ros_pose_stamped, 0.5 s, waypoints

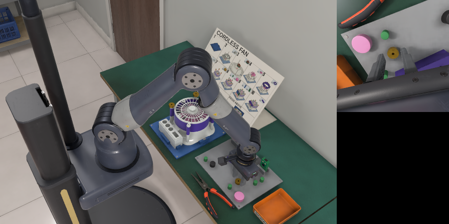R 407 -297 30, 1 1 -100, 5 100 1, 34. Base. Camera -215 -755 1128, 38 58 -72, 84 -55 1
pose: {position: {x: 0.4065, y: -0.2965, z: 0.0298}, orientation: {x: 0.025, y: 1.000, z: 0.003, w: 0.003}}
gripper: {position: 0.0342}
base: {forward: 0.0000, left: 0.0000, turn_left: 0.000}

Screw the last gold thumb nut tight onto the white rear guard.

pose: {position: {x: 0.4064, y: -0.2961, z: 0.0143}, orientation: {x: 0.027, y: 1.000, z: 0.002, w: 0.003}}
base: {forward: 0.0001, left: -0.0001, turn_left: 0.000}
